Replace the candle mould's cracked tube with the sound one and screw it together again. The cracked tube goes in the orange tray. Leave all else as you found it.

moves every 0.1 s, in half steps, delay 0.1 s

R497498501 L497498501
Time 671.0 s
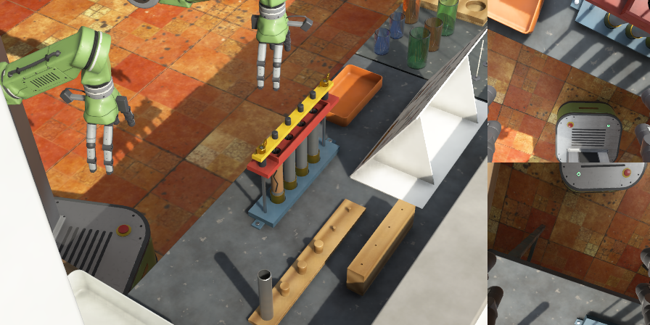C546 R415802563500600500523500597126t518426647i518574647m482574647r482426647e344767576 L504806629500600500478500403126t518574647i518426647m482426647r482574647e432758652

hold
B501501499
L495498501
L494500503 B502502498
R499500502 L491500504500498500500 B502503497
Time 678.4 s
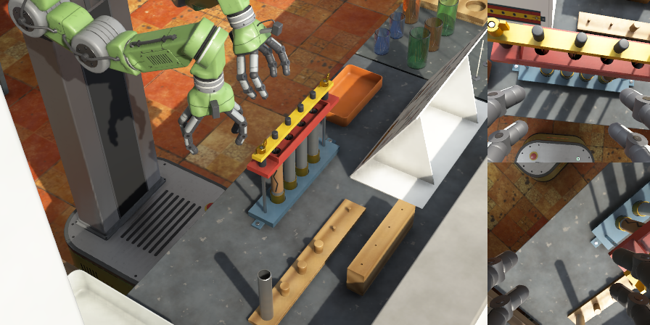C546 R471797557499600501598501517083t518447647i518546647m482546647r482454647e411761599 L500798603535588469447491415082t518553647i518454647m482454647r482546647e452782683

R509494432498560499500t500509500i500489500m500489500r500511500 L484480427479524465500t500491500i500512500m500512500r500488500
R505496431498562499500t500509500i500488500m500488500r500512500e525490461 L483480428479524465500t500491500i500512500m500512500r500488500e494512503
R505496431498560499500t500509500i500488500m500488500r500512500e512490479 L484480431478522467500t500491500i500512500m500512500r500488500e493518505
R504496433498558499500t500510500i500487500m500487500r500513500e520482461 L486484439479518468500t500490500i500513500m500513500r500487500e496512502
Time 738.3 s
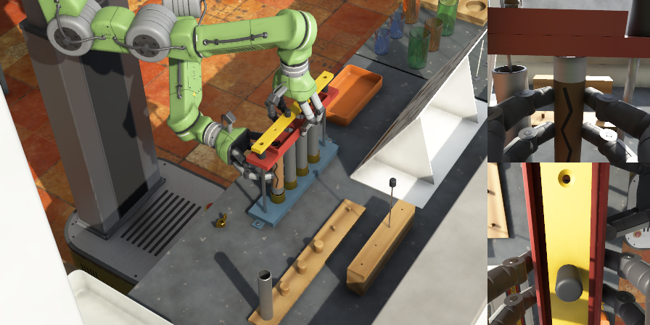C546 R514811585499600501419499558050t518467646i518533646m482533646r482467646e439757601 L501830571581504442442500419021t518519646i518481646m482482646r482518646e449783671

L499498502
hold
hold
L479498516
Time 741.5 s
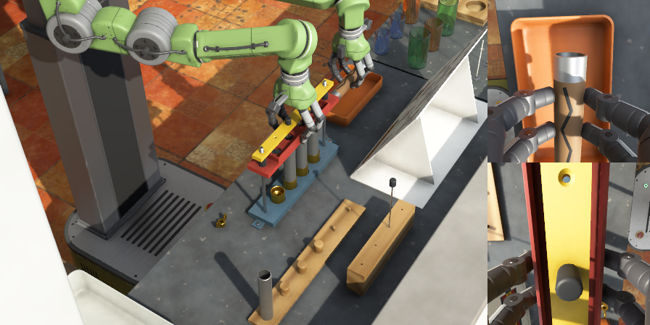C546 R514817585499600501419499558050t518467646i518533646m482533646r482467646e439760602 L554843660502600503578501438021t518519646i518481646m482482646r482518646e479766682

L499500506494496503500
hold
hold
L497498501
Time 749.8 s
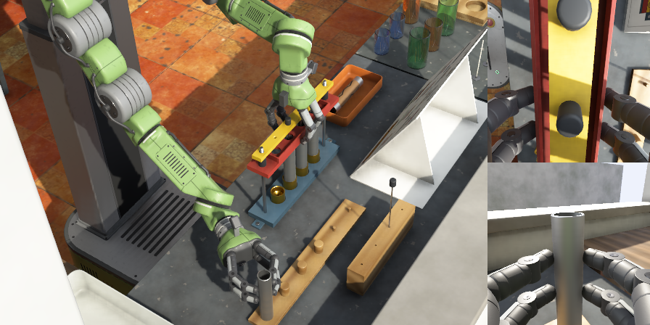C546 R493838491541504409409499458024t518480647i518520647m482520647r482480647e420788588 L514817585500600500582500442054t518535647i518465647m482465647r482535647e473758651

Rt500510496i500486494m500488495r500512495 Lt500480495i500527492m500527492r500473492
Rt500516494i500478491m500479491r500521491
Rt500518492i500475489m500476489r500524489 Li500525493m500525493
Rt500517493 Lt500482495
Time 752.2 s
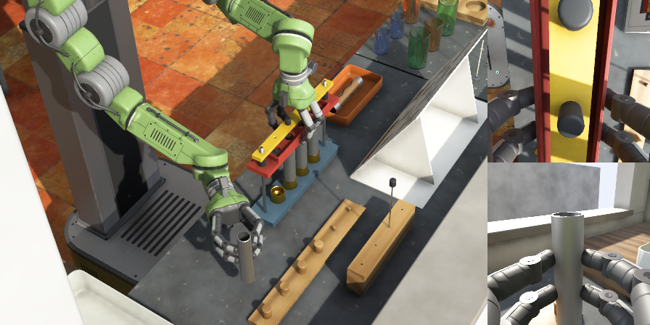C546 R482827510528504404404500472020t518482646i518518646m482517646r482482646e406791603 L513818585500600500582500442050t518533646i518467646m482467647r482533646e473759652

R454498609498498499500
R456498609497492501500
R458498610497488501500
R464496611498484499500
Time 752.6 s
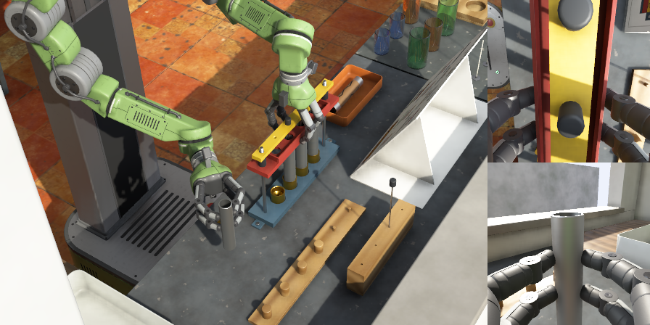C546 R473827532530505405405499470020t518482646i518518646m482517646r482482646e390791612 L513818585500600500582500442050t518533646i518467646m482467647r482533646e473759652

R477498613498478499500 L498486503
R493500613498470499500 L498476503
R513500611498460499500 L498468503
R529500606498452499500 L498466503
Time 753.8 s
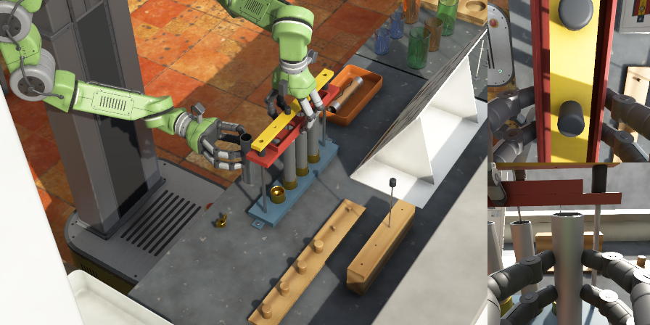C546 R484829579581504442442499419020t518482646i518518646m482517646r482482646e366787609 L513810585500600500582500442050t518533646i518467646m482467647r482533646e473755651

R520500497
R542500492
R553500484
R551500479
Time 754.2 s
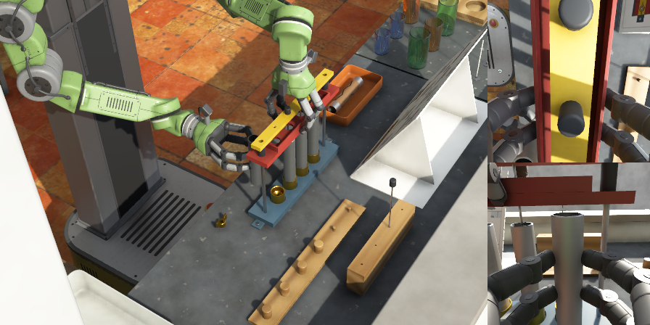C546 R490829577581504442442500418020t518482646i518518646m482517646r482482646e370788610 L513810585500600500582500442050t518533646i518467646m482467647r482533646e473755651

R546498476
R536498477
R523500483
R514504492
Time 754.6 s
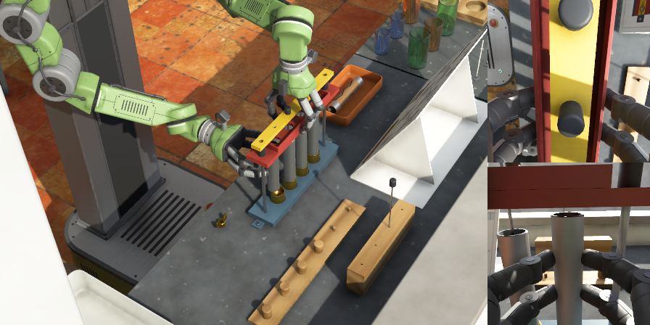C546 R499829572581504442442499418020t518482646i518518646m482517646r482482646e379791612 L513810585500600500582500442050t518533646i518467646m482467647r482533646e473755651

R505510499
R499514502
R498514503
R499514502
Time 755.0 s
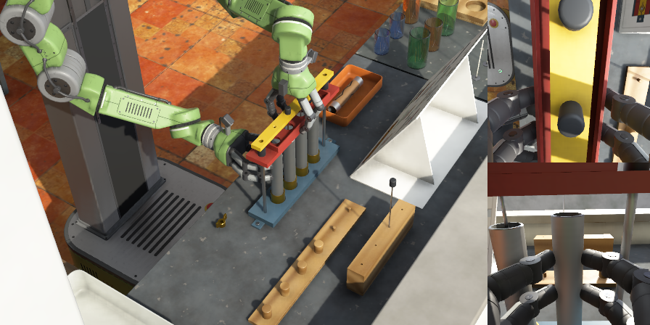C546 R500832571581504442442499418020t518482646i518518646m482517646r482482646e381792612 L513810585500600500582500442050t518533646i518467646m482467647r482533646e473755651

R498510503
hold
hold
hold
Rt500509497i500488496m500488496r500512496
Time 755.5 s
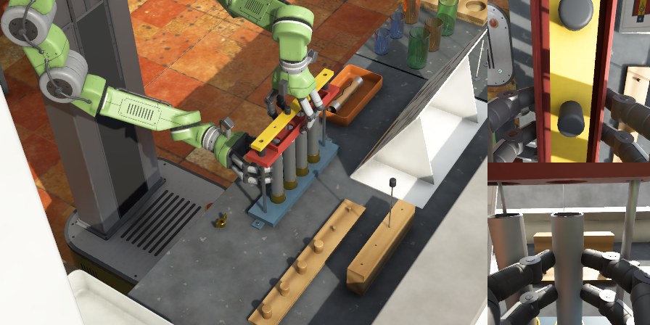C546 R500834571581504442442499418021t518482646i518518646m482518646r482482646e382792612 L513810585500600500582500442050t518533646i518467646m482467647r482533646e473755651

Rt500499500i500499500m500499500r500501500
Ri500501500m500501500r500499500
Rt500499500i500501500m500501500r500499500
R499498502t500499500i500502500m500502500r500499500
R499498502499500497500t500498500i500502500m500502500r500498500
Rt500498499
Rt500498500m500502500
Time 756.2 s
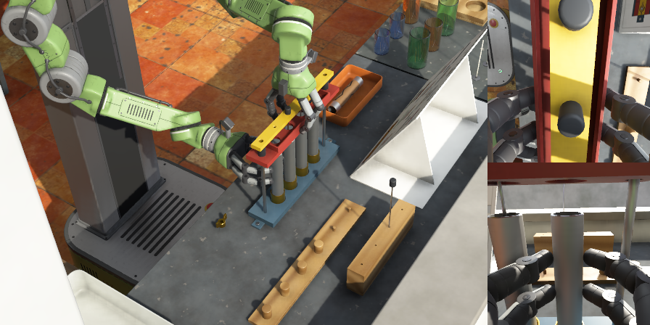C546 R500834571581503442442500418027t518479646i518522647m482521647r482479646e383792612 L513810585500600500582500442050t518533646i518467646m482467647r482533646e473755651

Ri500502500m500502500r500498500
Rm500502500
R491498508t500499500 L498498503
R479498516m500501500r500499500 L498504503
R468498523 L498510503
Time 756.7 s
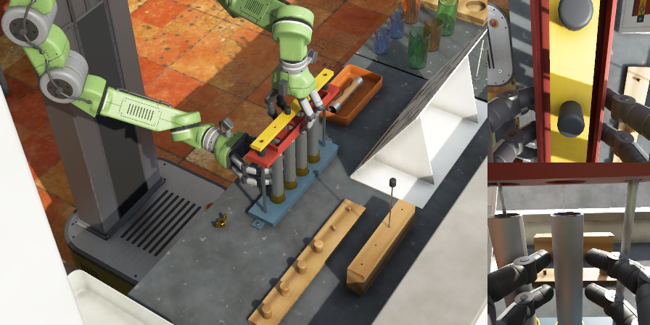C546 R500834571581503442442500418031t518477646i518523647m482523647r482477646e382792612 L513810585500600500582500442050t518533646i518467646m482467647r482533646e473755651

R464498528 L498514503
R464498528 L498514503
R467496525 L498514503
R477498519 L498514503
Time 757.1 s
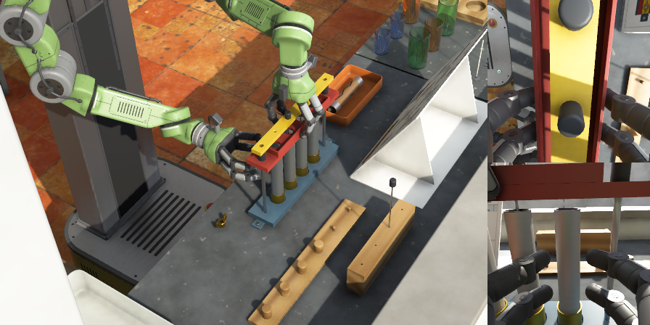C546 R493834576581504442442500418031t518476646i518524647m482524647r482476647e376791611 L513814585500600500582500442050t518533646i518467646m482467647r482533646e473757651

R490498510 L498514503
L498508503
L498502503
hold
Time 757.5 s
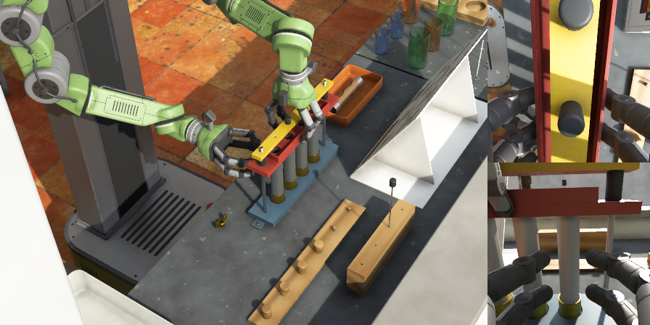C546 R490834578582503442442500418031t518476646i518524647m482524647r482476647e374790610 L513817585499600500582501442050t518533646i518467646m482467647r482533646e473759651

L498494503
hold
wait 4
R477496508503512506500t500504500i500495500m500495500r500504500 L498498503500502500500t500489498i500515497m500515497r500484497
R459496511511526513500r500505500 Lt500498500i500503500m500503500r500497500
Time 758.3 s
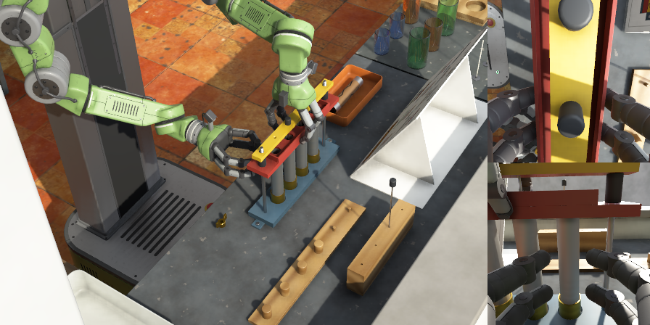C546 R490834578581504442441500419031t518476646i518524647m482523647r482476647e374790610 L513817585500600500581500442050t518533646i518467646m482467647r482533646e473759652

R455498502519538520500t500504500i500495500m500495500r500505500 L498498503t500501500i500499500m500499500r500501500
R462498485526548524500t500500501i500499500m500499500r500501500 L500496504t500501500i500499500m500498500r500501500
R469498478532554525500t500505499i500492498m500492498r500507498 L501476505t500501500i500498500m500498500r500501500
R470500476535554524500t500502500i500498500m500498500r500502500 L509456512t500502500i500497500m500497500r500501500
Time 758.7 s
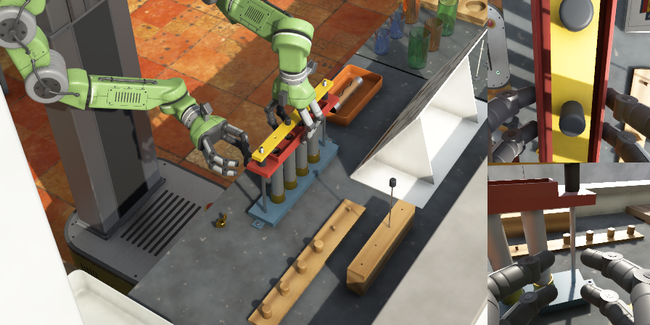C546 R481834576560524423421501439022t518480647i518519647m482519647r482481646e374788607 L513817586500600500581501441055t518536647i518466647m482465647r482536647e473759651

R471498474536554521500t500504498i500494498m500494498r500506498 L529458542t500505500i500494500m500494500r500505500
R472498473538554517500t500500501i500502501m500502501r500499501 L551474575
R476500473541554512500 L564488594i500496500r500503500
R481502473543554509500t500499501 L569496597
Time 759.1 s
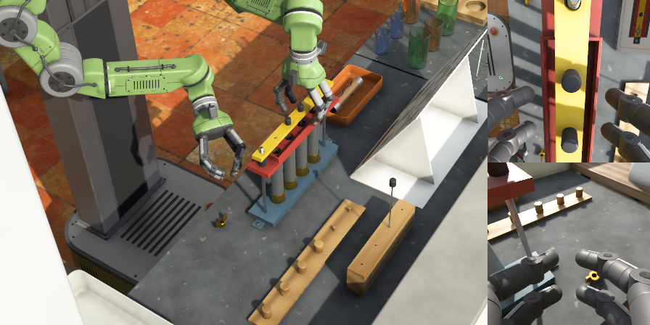C546 R474835570524552418404500472015t518484646i518515646m482515646r482485646e383786610 L521810596500600500581500441064t518541647i518460647m482460647r482540647e475756656

R485504471545552505500 L569500597
R487504467547550502500 L569500597
R488506465549546498500 L566502598
R491508467550546494500 L557510597
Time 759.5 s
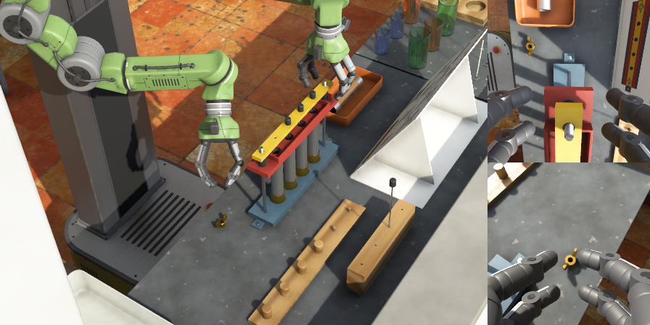C546 R470837564495577436400501508018t518483647i518517647m482517647r482484647e394784611 L535810616499600499581500441066t518541647i518459647m482460647r482541647e478757666

R493510468550544489500 L528538585e494514538
R495512468548542484500 L492568567
R498516467548540481500 L458588541
R499516469547538478500 L439594523
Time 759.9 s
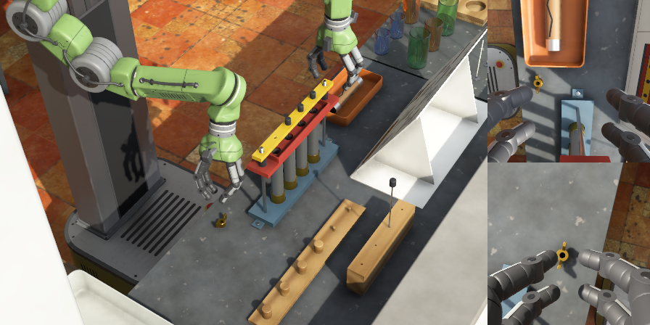C546 R469841559488595470408501539018t518483647i518517647m482517647r482484647e404782607 L539820632499600500581500441066t518541647i518459647m482460647r482541647e476760674

R500514472541532477500 L433594513
R501512478532526479500 L437588510
R501508487519516488500 L448572510
L463552509
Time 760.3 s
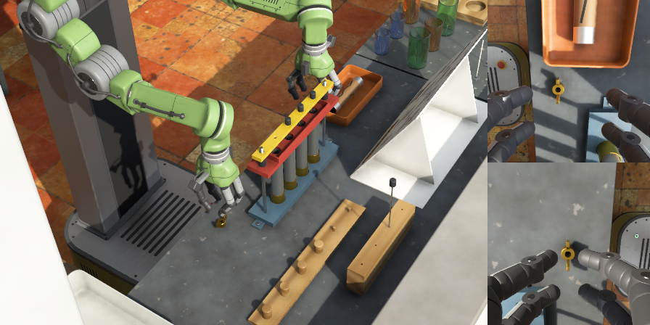C546 R470844554499600499418500558018t518483647i518517647m482517647r482484647e408782601 L526839635499600500581501441066t518541647i518459647m482460647r482541647e466770680

L481526505
hold
hold
hold
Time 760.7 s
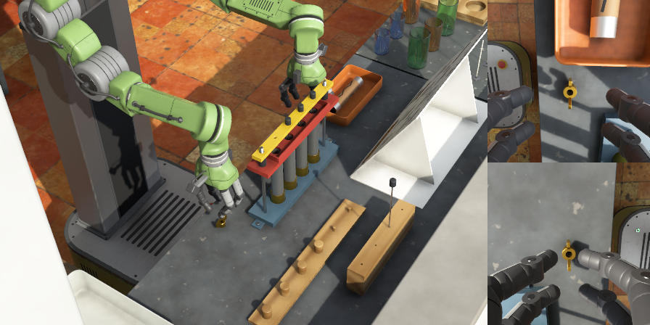C546 R470844554500600500419500559018t518483647i518517647m482517647r482484647e408782600 L523844636500600500581500441066t518541647i518459647m482460647r482541647e462773682

hold
hold
R497500501
L498500499
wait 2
L499498502
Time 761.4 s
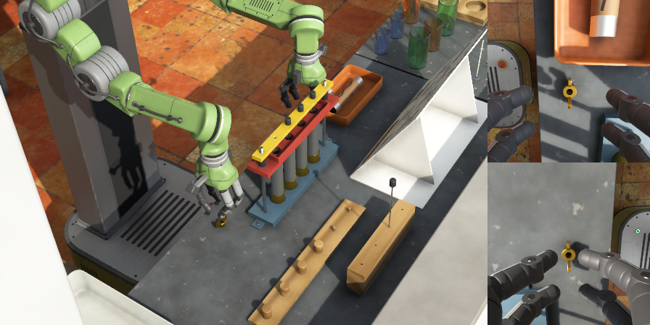C546 R469844554500600500419500559018t518483647i518517647m482517647r482484647e408782600 L523844635500600500581501441066t518541647i518459647m482460647r482541647e462773682

R500502500 L499500502t500497500i500503500m500503500r500497500
R499518502500498500500 L499518502500498500500t500492500i500508500m500508500r500492500
R499534502 L499536502500496500500t500488500i500512500m500512500r500488500
R497540501500498500500 L501540503t500488500i500512500m500512500r500488500
R500534500 L502534501498498499500t500488500i500512500m500512500r500487500
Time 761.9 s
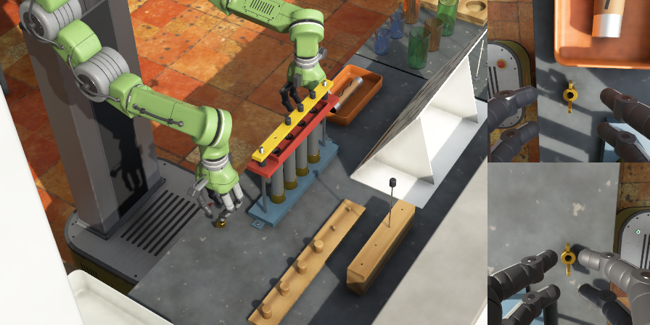C546 R469848554500600500419500558018t518483647i518517647m482517647r482484647e408783600 L523848635499600500582501442052t518534647i518466647m482466647r482534647e463774682

R498530499 L500530500t500487500i500512500m500513500r500487500
R499524502 L497526501t500497499i500504499m500504499r500495499
R497514501 L496514502t500492497i500512496m500513496r500487496
L499504502t500497500i500504500m500503500r500497500
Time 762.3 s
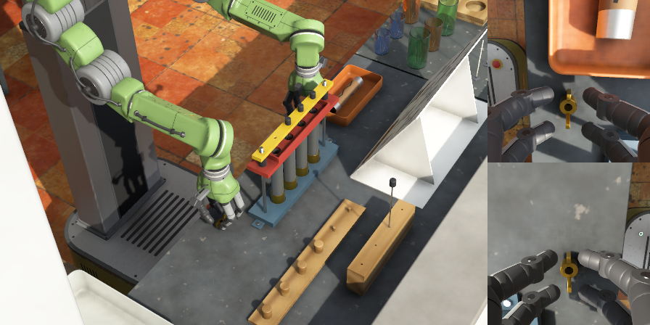C546 R469855554499600500418499558018t518483647i518517647m482517647r482484647e408785600 L523855635499600500582501443025t518520647i518479647m482480647r482520647e463777681

Lt500495499i500506499m500507498r500493498
Lt500502502i500498502m500498502r500502502
Rt500503500i500497500m500497500r500503500 Lt500499500i500502500m500503500r500497500
Rt500505500i500495500m500495500r500505500 Lt500500501i500500501m500499501r500501501
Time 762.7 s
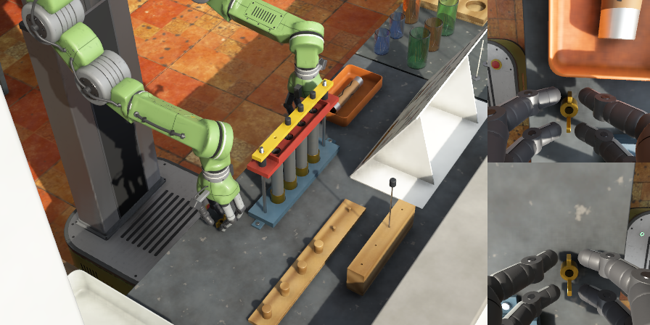C546 R469856553500600500418500558018t518483647i518517647m482517647r482484647e408785600 L523855636500600500582500443017t518517646i518484646m482485646r482515646e463777681

Rt500505500i500495500m500495500r500505500 Lt500496500i500503500m500504500r500496500
Rt500505500i500495500m500495500r500505500 Lt500496501i500503501m500503501r500496501
Rt500505500i500495500m500495500r500505500 Lt500495500i500504500m500504500
Rt500505500i500495500m500494500r500505500 Lt500495500i500504500m500504500r500495500
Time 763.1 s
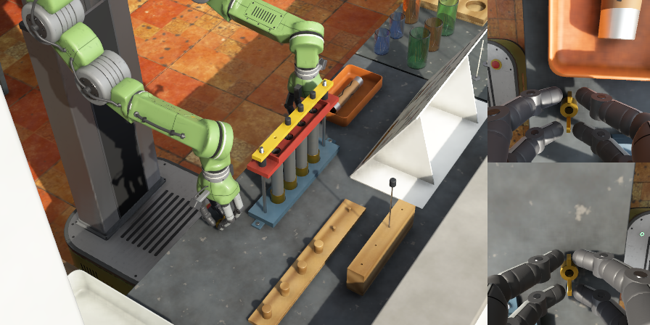C546 R469856553500600500418500558005t518490647i518511647m482511647r482489647e408785600 L523855636500600500582500443010t518513647i518487647m482488647r482511647e463777681

Rt500505500i500494500m500494500r500505500 Lt500494500i500505500m500505500r500494500
Rt500502498i500496498m500496498r500503498 Lt500495500i500504500m500504500r500494500
R499500502t500505497i500491496m500492496r500509496 Lt500498500i500505500m500499500r500499499
Rt500509495i500487493m500488493r500513493 Lt500497498i500505498m500505497r500494497
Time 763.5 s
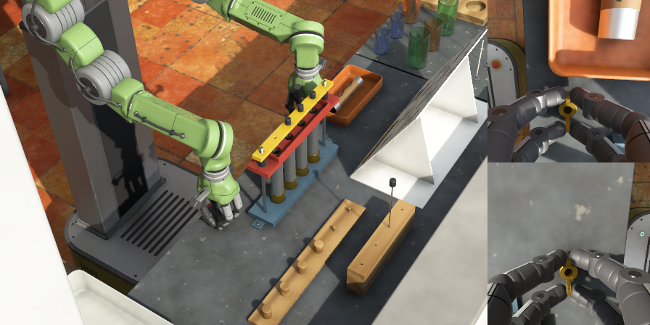C546 R469855554500600500418500558001t518492647i518508647m482508647r482491647e408785600 L523855635500600500582500443002t518507647i518490647m482491647r482508648e463777681

Rm500487494r500514494 Lt500494496i500510495m500511495r500489494
Rr500513494 Lt500490495i500513493m500515493r500486493
Ri500488494 Li500512494m500514494
Lt500491496
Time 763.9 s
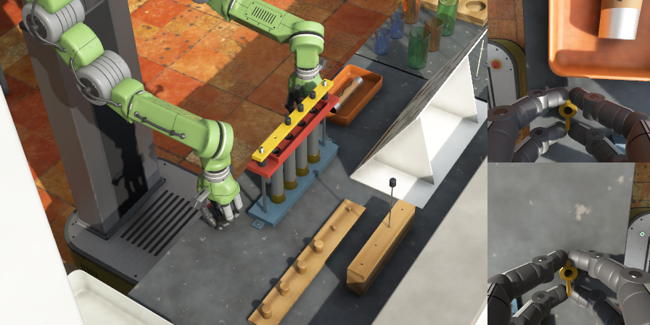C546 R470856554500600500418500558000t518492646i518508646m482507646r482492646e408785600 L523855636500600500582500443000t518507646i518492646m482492646r482507646e463777681

hold
hold
R499484502 L499472502
R499470502500498500500 L499446502500494500500
R498452499500494500500 L502430504500466500500
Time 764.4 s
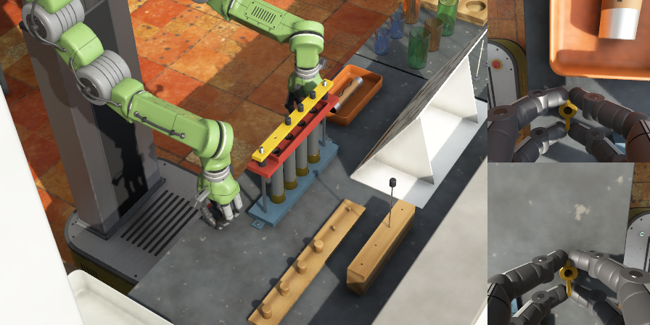C546 R470855554500600500418500557000t518492646i518508646m482507646r482492646e408785600 L523854636499600500582500443000t518507646i518492646m482492646r482507646e463776682

R495440497500490500500e501494498 L507428508500434500500e501476503
R493428492500480500500 L512424511500414500500
R493424489500472500500 L512424511502406501500
R494422487500468500500 L515422511502402501500
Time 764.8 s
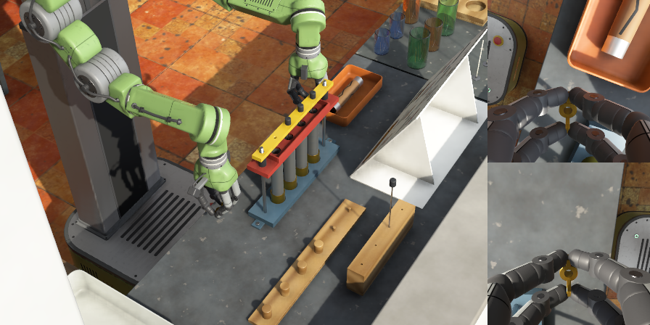C546 R469843553500600500414500551000t518492646i518508646m482507646r482492646e407783600 L525839637500600499598500480000t518507646i518492646m482492646r482507646e462772683

R495422488500468500500 L517422510502402501500
R497420489500468500500 L521420507500404500500
R499422490502468501500 L522418506500404500500
R500422491502468501500 L522418506502404501500
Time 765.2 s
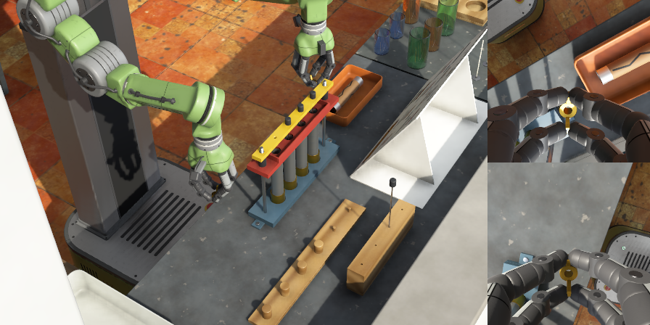C546 R468827550501600500404501530000t518492646i518508646m482507646r482492646e408777598 L529823639500600500588500548000t518507646i518492646m482492646r482507646e465769682

R500422491499470502500 L522420506501404503500
R501420489499470502500 L520424502500404500500
R505420491500468500500 L518430497500402500500
R517426498500462500500 L513442485500404500500
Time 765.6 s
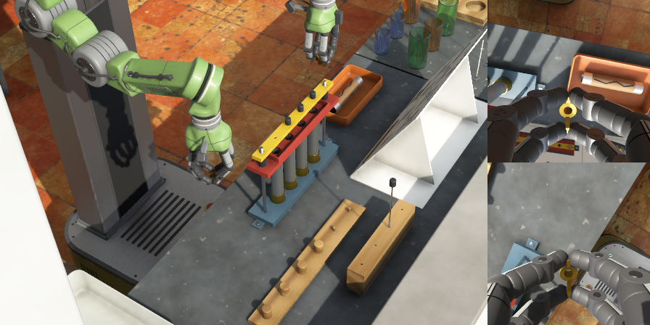C546 R469810548500600500400500508000t518492646i518508646m482507646r482492646e411768596 L533806640500600500536500593000t518507646i518492646m482492646r482507646e470764679

R530434508500458500500 L507456472500404500500
R549454519502458501500 L500472456502404501500
R562474528502460501500 L497482445500404500500
R569488532500462500500 L493490436500404500500
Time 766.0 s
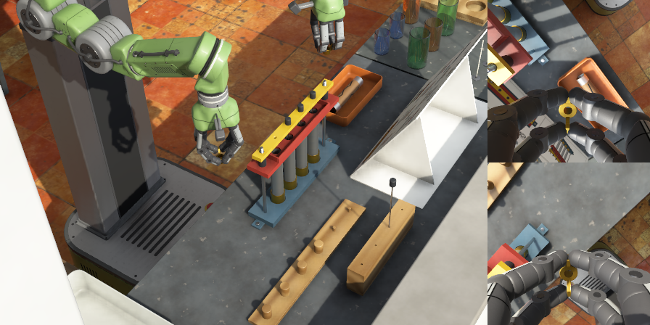C546 R475797549500600500402500479000t518492646i518508646m482507646r482492646e416757593 L535797634500600500467500595000t518507646i518492646m482492646r482507646e475761674

R568494534498466499500 L490494432500404500500
R562496533499470497500 L487498433498406499500
R550498529501474498500 L489498438498412499500
R536502521501480498500 L491502451498430499500
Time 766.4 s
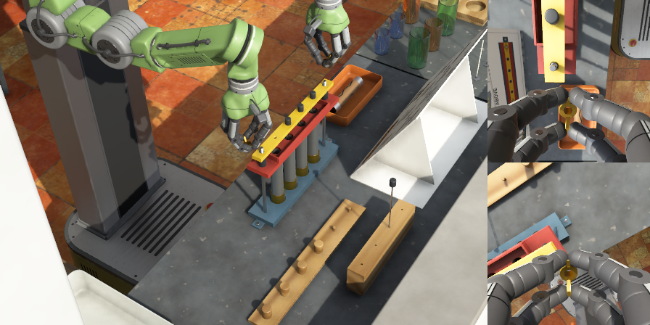C546 R489796556500600500410499455000t518492646i518508646m482507646r482492646e425754593 L534796620500600501415499553000t518507646i518492646m482492646r482507646e479760666

R523508513501488498500 L494508467498450499500
L495506485498474499500
R501500503498498499500 L496500495
hold
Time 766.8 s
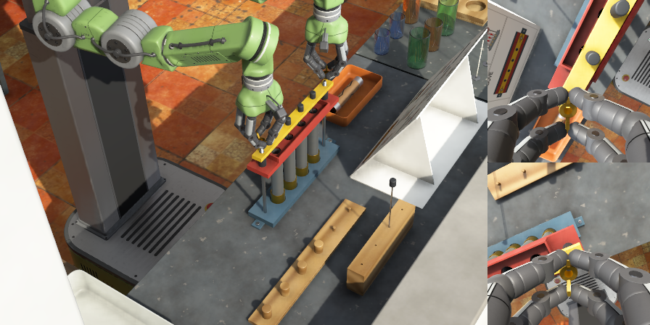C546 R495797559500600501415500447000t518492646i518508646m482507646r482492646e429754593 L533797612500600500401500517000t518507646i518492646m482492646r482507646e481762662

hold
hold
R499500502
R499502502 L499502502
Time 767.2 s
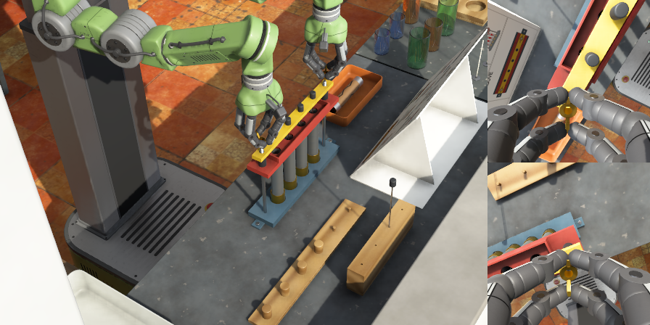C546 R495797559500600500416500446000t518492646i518508646m482507646r482492646e428755593 L533797612500600500401500517000t518507646i518492646m482492646r482507646e481762662

R497506501 L496506502
R496510502 L495510501e500504500
R496512502 L495512501e499502502
R497514501 L497512501500498500500e498502503
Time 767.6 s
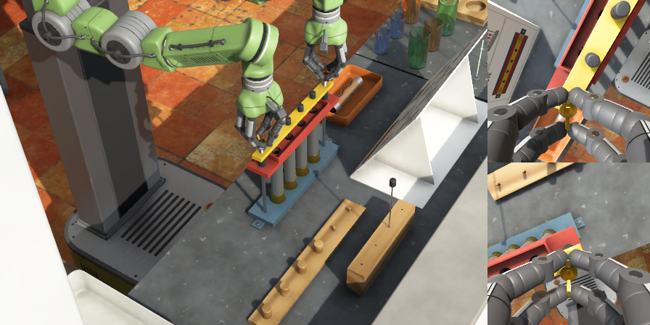C546 R495799559500600500416500446000t518492646i518508646m482507646r482492646e428755593 L533798612500600500401500517000t518507646i518492646m482492646r482507646e480763662

R497514501 L499512502e499506502
R499512502e501504498 L499510502e503510499
Re501504498 Le503506499
hold
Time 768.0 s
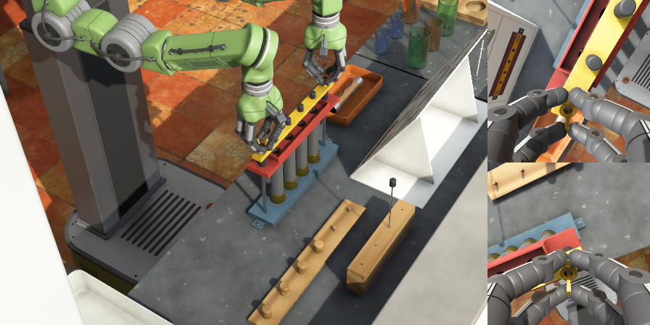C546 R495801559500600500416500446000t518493646i518508646m482507646r482492646e428757593 L532801612500600500401500516000t518507646i518492646m482492646r482507646e480764662

hold
hold
R497502501502546501500t500504498i500494497m500494497r500507497 L499500502500548500500t500496498i500507497m500507497r500494497
R497502501502594501500t500499500i500499500m500499500r500501500 L499500502500594500500t500499500i500501500m500501500r500499500e499478502
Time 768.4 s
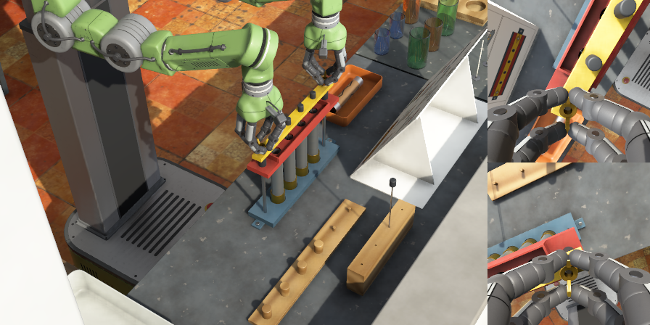C546 R495801559500600500416500446000t518493646i518508646m482507646r482492646e428757593 L532801612500600500401500516000t518507646i518492646m482492646r482507646e480764662

R497500501500616500500i500501500m500501500r500499500 L499500502500616500500t500501500i500499500m500499500r500501500
R497500501499618502500t500499500i500502500m500501500r500498500 L499500502500616500500t500502500i500499500m500498500r500501500
R499502502499616502500t500499500i500503500m500501500r500498500 L499500502500616500500t500502500i500498500m500497500r500501500e498474503
R499500502500616500500r500498500 L499500502500616500500t500502500i500499499r500501499
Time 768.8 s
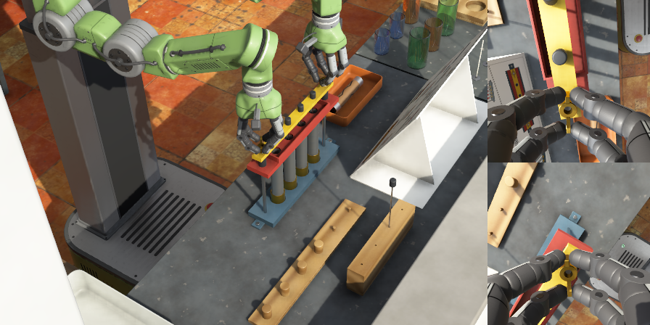C546 R495801559500600500401500517003t518490647i518509646m482510647r482491646e429761593 L532801612500600500438500578003t518508646i518489647m482491646r482510647e479760663

R496498502500616500500t500500499m500501499 L499500502500616500500m500499500
R496498502500616500500t500500499 L499500502500616500500
R499498502499616502500 L499498502500616500500
R499498502499616502500t500502499m500499500 L499498502499616502500r500498499
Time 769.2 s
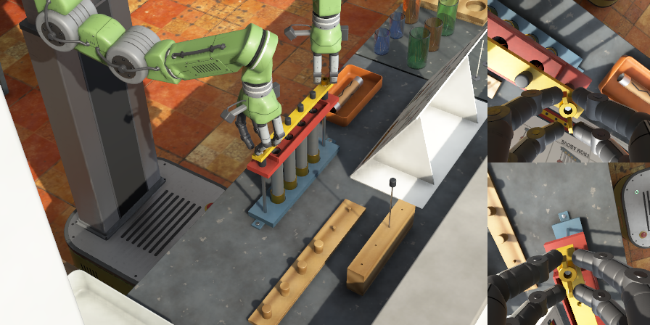C546 R495802559500600501446500584008t518487647i518511646m482512647r482489646e430765592 L533802612500600500516500599007t518510646i518487646m482489646r482512647e478755664

R499498502500616500500 L499498502499616502500
R499498502500616500500t500503499 L499498502500616500500i500502499r500497499
R497498501500616500500m500497499 L499498502498616499500i500503499
R497498501499616502500t500503499 L499498502498616499500r500497499e500496500
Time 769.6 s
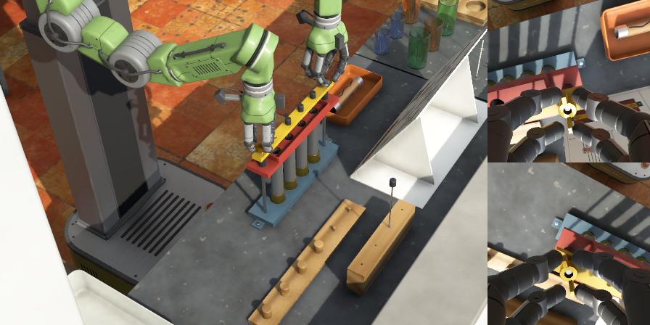C546 R495802559500600500526500597008t518487646i518511646m482513647r482489646e431767592 L533802612499600500584501554008t518510646i518486646m482489646r482512646e478751664

R497500501499616502500t500503499m500497499 L499498502500616500500e501504498
R499498502500616500500m500496499 L497498501500616500500i500504499r500497499
R499498502500616500500 L497498501500616500500e501500498
R497498501500616500500 L497498501498616499500
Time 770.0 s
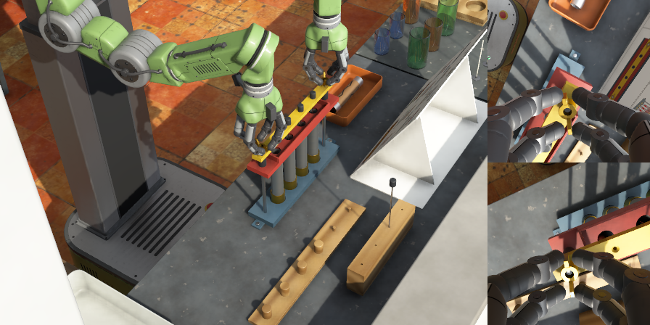C546 R495802559500600500589500546006t518489646i518511646m482512647r482489646e431767592 L533802612499600500597501474007t518510646i518487646m482489646r482511646e478750665

R497498501500616500500m500497499 L499498502500616500500e503502499
R497498501500610500500 L499498502500610500500e504508498
R499500502500570500500 L499498502500570500500r500497500
R499498502500528500500 L496498502500528500500
